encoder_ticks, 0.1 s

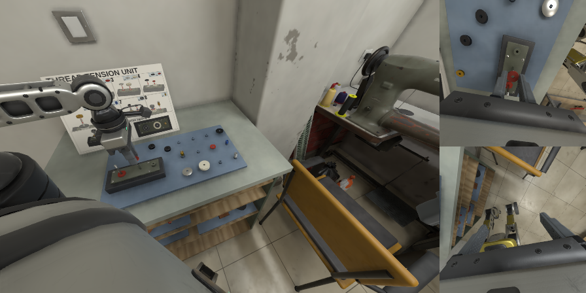R joints 131 57 -96 129 -55 98 -106, 282 -192 295, 0 0 -100, 0 -100 0, 110. L joints 79 111 -86 131 89 -83 -19, 238 427 111, 0 0 -100, -62 -78 0, 24. Torso joints 434. Base. Head 30 45. Camera 111 41 459, 61 35 -71, 50 -87 0
3537,2692,958,3518,1427,3160,840,110,2952,3313,1069,3539,3063,1103,1837,24,434,0,0,2048,2388,2558

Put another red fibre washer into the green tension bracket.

3537,2692,958,3518,1427,3160,840,110,2945,3311,1059,3538,3055,1116,1838,12,434,0,0,2048,2388,2558
